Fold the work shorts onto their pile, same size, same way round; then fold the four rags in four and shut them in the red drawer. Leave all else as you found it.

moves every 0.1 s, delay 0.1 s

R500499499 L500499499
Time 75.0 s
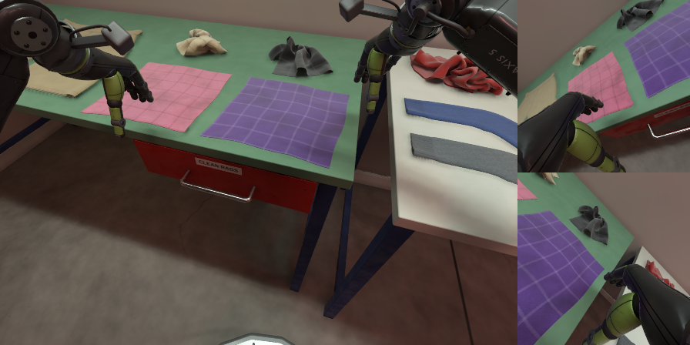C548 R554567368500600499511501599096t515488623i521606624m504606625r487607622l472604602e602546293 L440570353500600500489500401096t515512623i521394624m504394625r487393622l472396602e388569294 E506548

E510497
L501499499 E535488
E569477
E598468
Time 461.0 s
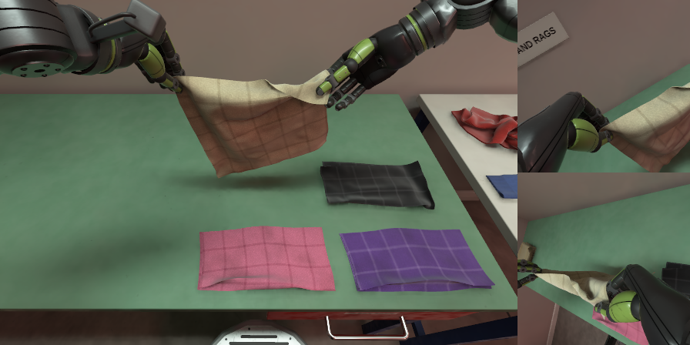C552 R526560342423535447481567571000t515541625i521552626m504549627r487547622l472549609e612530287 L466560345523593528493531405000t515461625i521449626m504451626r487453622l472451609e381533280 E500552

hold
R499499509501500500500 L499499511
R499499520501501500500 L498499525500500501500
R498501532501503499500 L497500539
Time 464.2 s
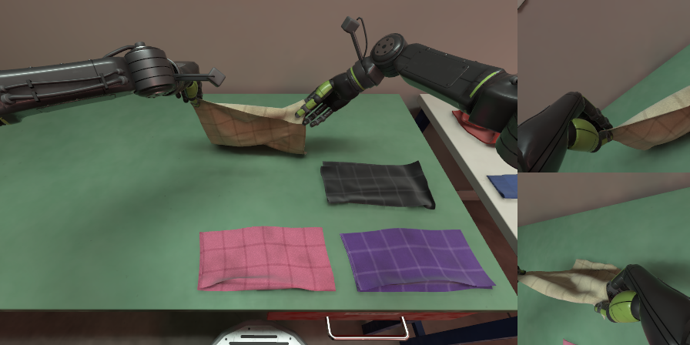C552 R526600375423543453492567574000t515541625i521552626m504549627r487547622l472549609e590551307 L462595380502596527495527404000t515461625i521449626m504451626r487453622l472451609e397544299 E500552

R500513483498495499500 L500519478501498501500
R500514483498495499500 L501519478501499501500
R500515483498495498500 L500520478501498500500
R500515483499495498500 L500519479502498500500
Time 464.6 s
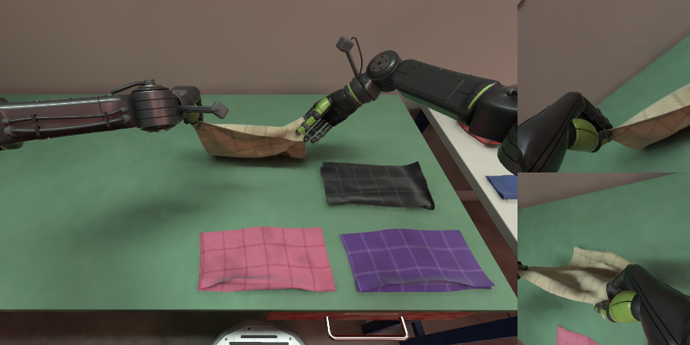C552 R526608366428543445487570571000t515541625i521552626m504549627r487547622l472549609e592555306 L462606370500596529498529404000t515461625i521449626m504451626r487453622l472451609e394550297 E500552

R500514483499495498500 L500519478502499500500
R500514482498496499500 L500519478501499500500
R500515482498496499500 L500519479501498500500
R500515482498495498500 L501519479502499500500
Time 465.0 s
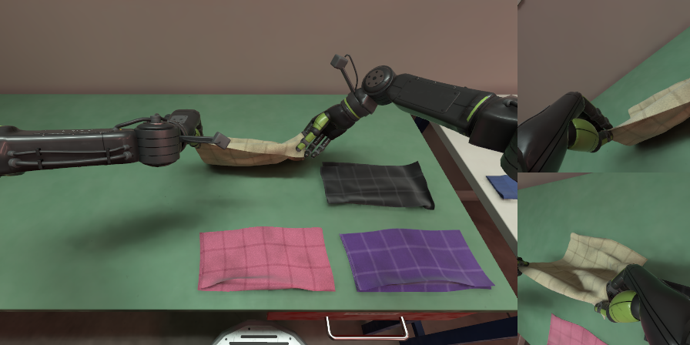C552 R526615359433542439484572568000t515541625i521552626m504549627r487547622l472549609e594557304 L462614361500595531501531405000t515461625i521449626m504451626r487453622l472451609e392556295 E500552

R499515483498495497500e499503500 L501520479503500500500
R499515482498496497500e500502500 L500520479e498512497
R499515482498496498500e500503500 L499520478502500501500e499512497
R499515481498495498500 L500519479503500501500e500514497
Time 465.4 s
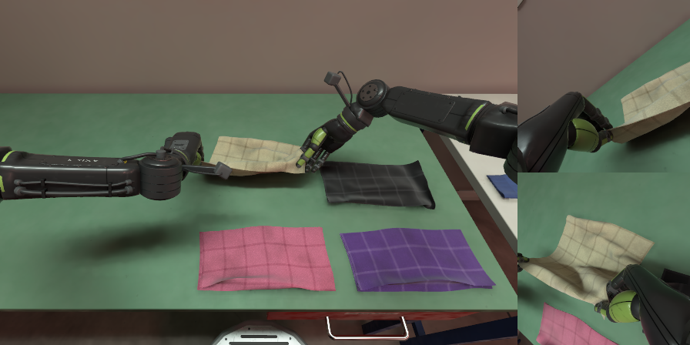C552 R526622351439543434482575564000t515541625i521552626m504549627r487547622l472549609e595558304 L462623352500594534501534406000t515461625i521449626m504451626r487453622l472451609e391562294 E500552

R499515481498495498500 L500521479503500500500e501515497
R499514481499496497500 L500520479503500500500
R500514481499496497500 L500520478502500500500
R500513481499496497500 L500519478502500500500
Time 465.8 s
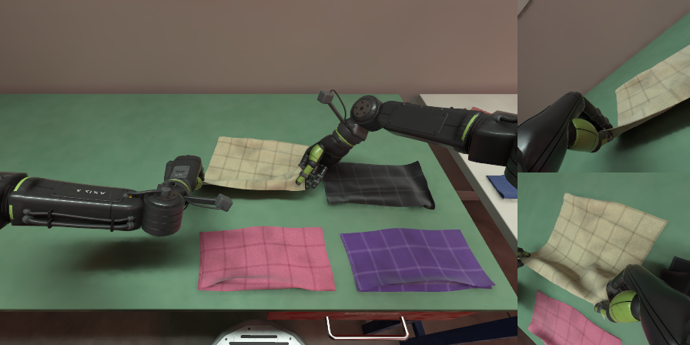C552 R526628344444543429481576562000t515541625i521552626m504549627r487547622l472549609e596559303 L462631344500593538501538407000t515461625i521449626m504451626r487453622l472451609e391567292 E500552

R500512482498496498500 L500518479502500500500
R500506489 L501511486
R500501496500499499500
R500499499
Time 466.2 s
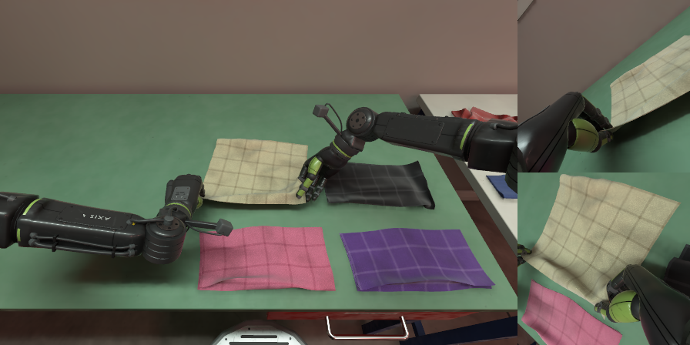C552 R526632338448543426480578559000t515541625i521552626m504549627r487547622l472549609e596561303 L462637337500592540501540408000t515461625i521449626m504451626r487453622l472451609e391573290 E500552

hold
hold
R500501495500499500500 L500503495501500500500
R499504491499498499500 L500506491
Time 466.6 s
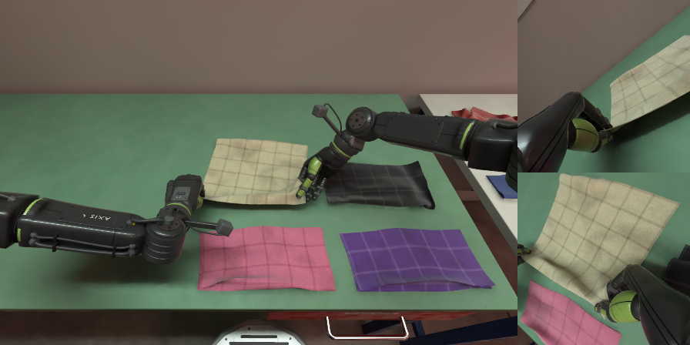C552 R526633338449543426480578559000t515541625i521552626m504549627r487547622l472549609e596561303 L462638337500592540501540408000t515461625i521449626m504451626r487453622l472451609e391574290 E500552

R500503493 L500505492
R500500497 L500501497501500500500
hold
hold
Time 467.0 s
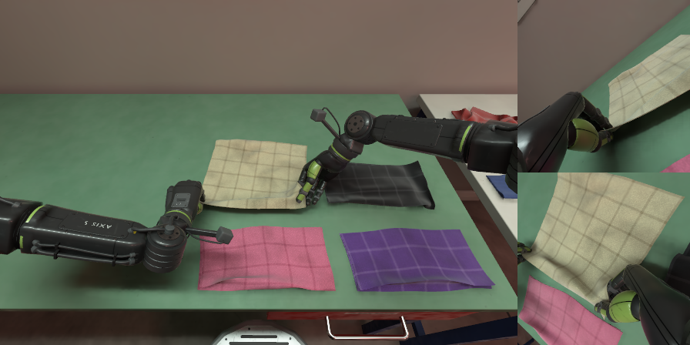C552 R526634336451543425480579558000t515541625i521552626m504549627r487547622l472549609e596561303 L462639335500591541501541409000t515461625i521449626m504451626r487453622l472451609e391576290 E500552

hold
R501497499t502520492 L499498499498500500500
R502495498t501513495i499495498m501498497r500504500l500504500 L498498498495500500500t501488495i499505498m500500498r500495500l499495501
R504493496501500500500t500500498i500506500m500508500r500510500l499510500 L497498498492500500500t500503498i500492500m500491499r499485500l499488501e497489502
R507492495502500500500t500490499i499505498m500508497r500514501l501512500 L495498497490500500500t500514499i500484500m500485500r500481501l500477500
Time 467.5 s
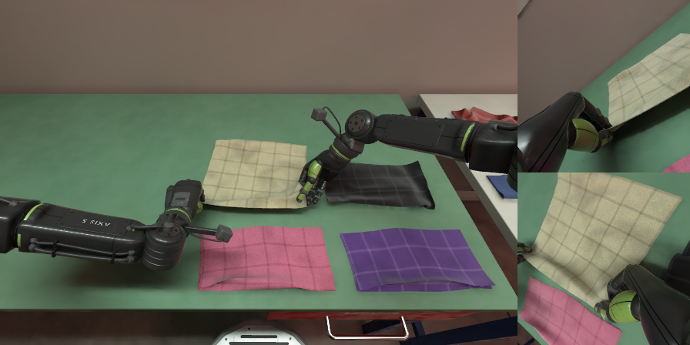C552 R527633336451543425480579558000t515541625i521553626m504551627r488549622l472551609e598560302 L462639335500593536501536407000t515460625i521449626m504450625r487451622l471448610e390573290 E500552

R513491493t499488500i500509499m500510499r500509500l500511500 L494498494490500500500t500517500i500483499m501481500r500481501l501483500
R517491491502500501500t499488500i500509499m500509499r500508500l500508500 L495497492490500500500i500487499m500487500r501490499l501491499
R516493491t500495500i500506500r500504499l500505500e513493491 L495497493491500500500t500506501i500494500l501497499
R513495493501500501500t500499500i500502500m500503500 L496498494494500500500t500501500
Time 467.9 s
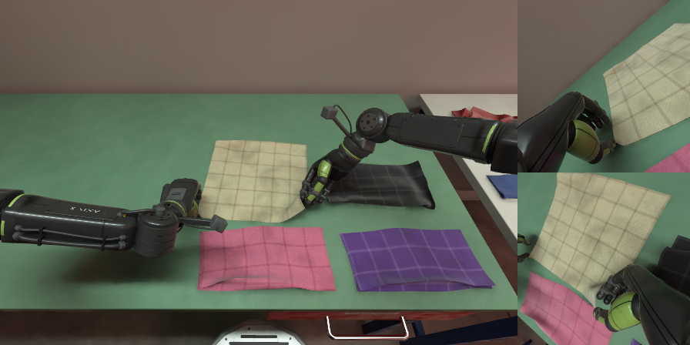C552 R531630333450545426480577560015t515531624i521561625m504561625r487561622l472563609e603558299 L459639332500597523501523403028t515475624i521432625m504432625r487431623l472430610e388569289 E500552

R507497496 L498499496497500500500
Lt500499500i500501500
hold
hold
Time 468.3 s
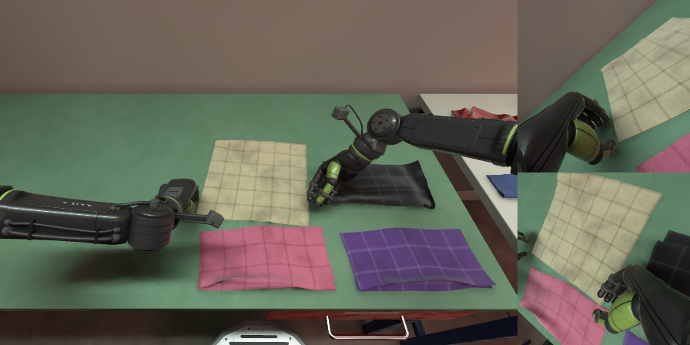C552 R535628332450545426479577561019t515530624i521564625m504564625r487564621l472565609e606556297 L458638331500598517501517402031t515476624i521430625m504430625r488431621l472428609e387568288 E500552

R501492499504500498500t500488500i500512500m500512500r500513500l501511500 L498493500499500500500t500508500i500492500m500492500r500492500l500492500
R502485499508499497500t500486500i500514500m500514500l500512500 L497486500498500500500e497487500
R503478500512498497500l500511500 L497479501496500500500
R502476501514498496500r500505500l500506499 L498476503495500500500
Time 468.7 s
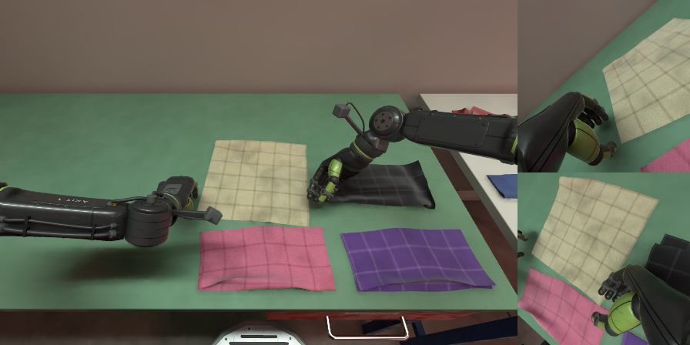C552 R535626332451550429481574565036t515522625i521572625m504573625r487573622l473574610e607553295 L458636331500599516501516401041t515481624i521425626m504425625r488425621l472422609e386565288 E500552

R501481503515498495500 L499479505495500500500
R499487505515498494500l500502500 L500483507496500500500
R497493508515499493500 L502487512497501500500
R495496512514500492500 L506490518498503500500
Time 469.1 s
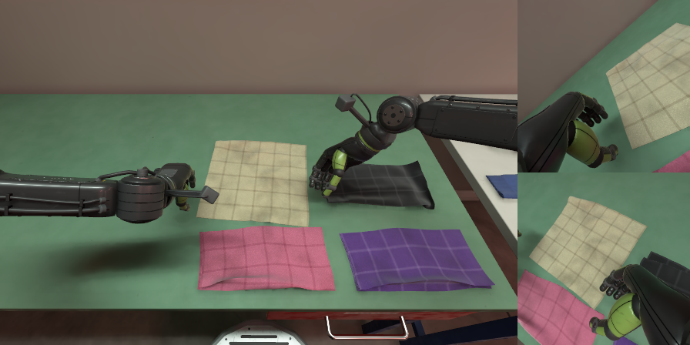C552 R536619334458568440483559579047t515516624i521577625m504578625r487578622l473580609e611546292 L457627333500600509501509400046t515484624i521423625m504422625r488423621l472420609e385559288 E500552

R492498516514501492500 L509493525498503500500e511491513
R491499518514501492500e485485512 L510493529498502500500e513491516
R490499519514501491500 L511494530498502500500e515495515
R490499518514501491500 L512495528498503500500e515497514
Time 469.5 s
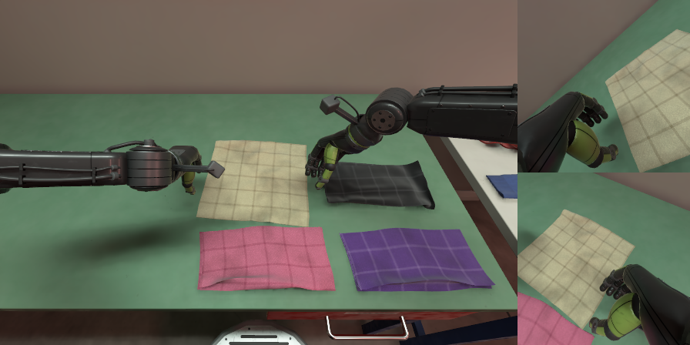C552 R534619342467584457490542590047t515516624i521578625m504578625r487578622l472580609e607540295 L461624344500600505497505400046t515484624i521423625m504422625r488423621l472420609e389555293 E500552

R489501515514501491500 L511497524e514496513
R490503512513503490500e483499512 L509499520499502500500
R491505510512505490500e483506513 L508501516499502500500
R491507510512505490500e481506514 L507501515
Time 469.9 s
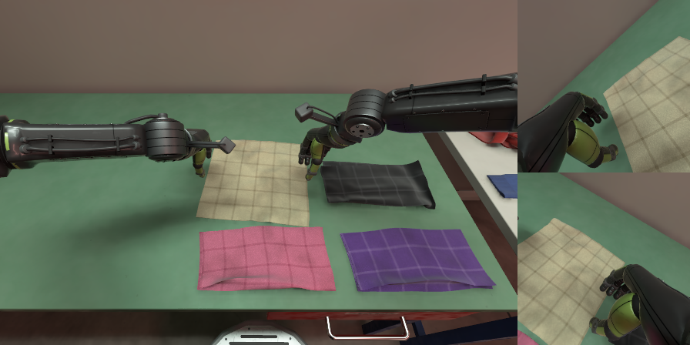C552 R530620350479595476497524597047t515516624i521578625m504578625r487578622l472580609e599536300 L465623355500600502493502400046t515484624i521423625m504422625r488423621l472420609e396553299 E500552

R490510510511505489500e476508516 L507505513499501500500
R490511509511505489500e474508516 L507506512499502500500
R492510506509504492500 L505505509499501500500
R495507503507503494500 L503503505
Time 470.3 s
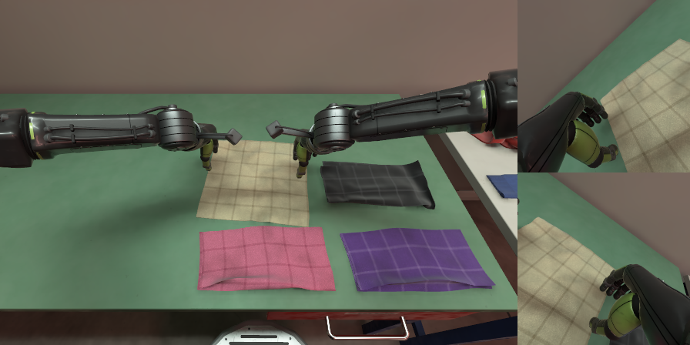C552 R526626356496600495508505600047t515516624i521578625m504578625r487578622l472580609e588540307 L469626362500600500491500400046t515484624i521423625m504422625r488423621l472420609e401555303 E500552

R498503501 L502501501
R499500499
L501499499500501500500
hold
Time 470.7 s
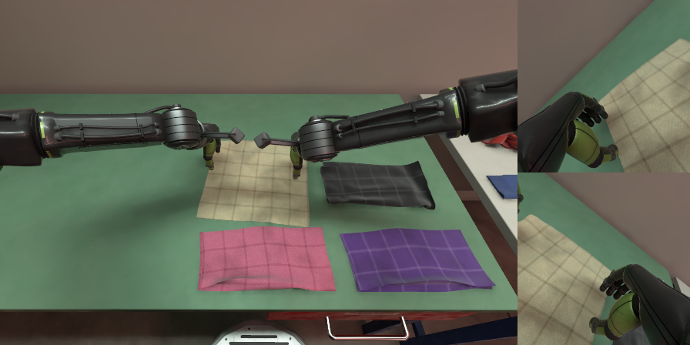C552 R526627357500600500510500600047t515516624i521578625m504578625r487578622l472580609e586541309 L469627363500600500491500400046t515484624i521423625m504422625r488423621l472420609e402555303 E500552

hold
R501503499 L500503499
R502508499 L501507498
R503513500 L503513497
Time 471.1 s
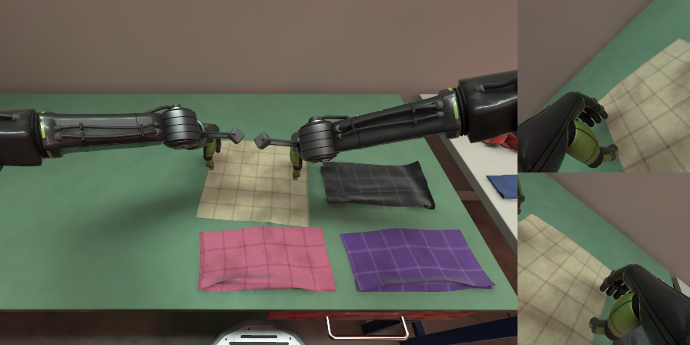C552 R526628357500600500510500600047t515516624i521578625m504578625r487578622l472580609e585541309 L469628363500600500490500401046t515484624i521423625m504422625r488423621l472420609e402555303 E500552

R504516500 L503516497
R504518499 L503518498
R504518499e497510502 L503518498
R504514499 L503514498
